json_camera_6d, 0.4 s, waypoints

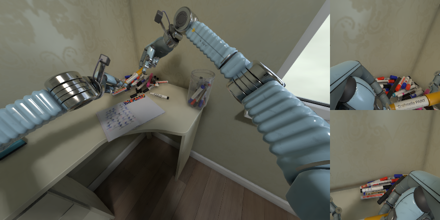R -103 -186 513, -41 91 11, -55 -34 76, 0, tips 15 69 128, 18 98 127, 7 69 65, -10 65 57, -22 63 50. L -180 -112 482, 64 11 76, 63 49 -60, 0, tips 17 -74 127, 17 -99 126, 6 -68 79, -9 -64 57, -22 -63 50. Camera 383, 0 -75 -66
{"right": {"position": [-0.103, -0.186, 0.513], "rotation": [-0.730, -0.252, -0.635, -0.547, -0.340, 0.765], "gripper": 0.000, "thumb": [0.015, 0.069, 0.128], "index": [0.018, 0.098, 0.127], "middle": [0.007, 0.069, 0.065], "ring": [-0.010, 0.065, 0.057], "little": [-0.022, 0.063, 0.050]}, "left": {"position": [-0.180, -0.112, 0.482], "rotation": [0.434, -0.868, -0.242, 0.632, 0.485, -0.604], "gripper": 0.000, "thumb": [0.017, -0.074, 0.127], "index": [0.017, -0.099, 0.126], "middle": [0.006, -0.068, 0.079], "ring": [-0.009, -0.064, 0.057], "little": [-0.022, -0.063, 0.050]}}

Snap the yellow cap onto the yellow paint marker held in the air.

{"right": {"position": [-0.097, -0.188, 0.514], "rotation": [-0.736, -0.245, -0.632, -0.550, -0.328, 0.768], "gripper": 0.000, "thumb": [0.017, 0.086, 0.122], "index": [0.021, 0.077, 0.120], "middle": [0.007, 0.069, 0.066], "ring": [-0.010, 0.064, 0.057], "little": [-0.021, 0.062, 0.050]}, "left": {"position": [-0.174, -0.119, 0.481], "rotation": [0.433, -0.864, -0.258, 0.628, 0.494, -0.601], "gripper": 0.000, "thumb": [0.017, -0.094, 0.119], "index": [0.022, -0.077, 0.119], "middle": [0.007, -0.067, 0.076], "ring": [-0.010, -0.064, 0.057], "little": [-0.022, -0.063, 0.050]}}
